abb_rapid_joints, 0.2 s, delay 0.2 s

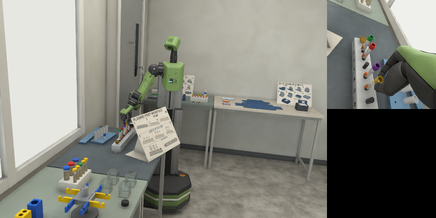R joints 22 26 101 -97 43, 548 -376 140, 0 0 -100, 68 -74 0, 7, tips 15 30 124, 16 59 126, 7 45 63, -10 44 55. Torso joints 785. Base. Camera 2620 -275 803, -96 8 -25, 7 100 6
MoveAbsJ [22.2,26.3,101.0,-96.8,43.1], vmax, fine, tool0;
g_MoveTo 7.0;
Set_thumb [15.0,30.1,124.1];
Set_index [15.6,59.5,125.8];
Set_middle [6.8,44.7,62.7];
Set_ring [-9.8,43.5,55.5];
Set_torso [784.5];
Set_base [0.0,0.0,0.0];

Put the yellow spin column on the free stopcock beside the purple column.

MoveAbsJ [23.6,27.0,101.5,-98.8,43.4], vmax, fine, tool0;
g_MoveTo 20.3;
Set_thumb [14.9,20.9,124.1];
Set_index [14.6,71.7,125.7];
Set_middle [6.8,43.2,65.7];
Set_ring [-9.8,42.5,58.9];
Set_base [-0.1,0.0,0.0];
